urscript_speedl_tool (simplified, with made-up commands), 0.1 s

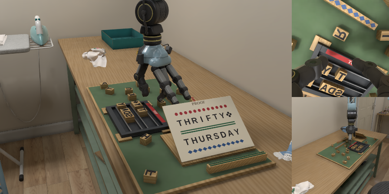R 27 403 917, 2 100 -3, 73 -4 -68, 45, tips 0 -36 176, 30 124 157, 0 33 178, -30 123 159. Camera 484, 0 41 91, 100 -1 0

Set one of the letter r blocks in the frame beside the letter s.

speedl(in_tool([0.080, -0.008, 0.018, -0.03, -0.04, 0.70]), a=5)
rq_move(180)
set_thumb([0.000, 0.000, 0.000])
set_index([0.000, 0.000, 0.000])
set_middle([0.000, 0.000, 0.000])
set_ring([0.000, 0.000, 0.000])
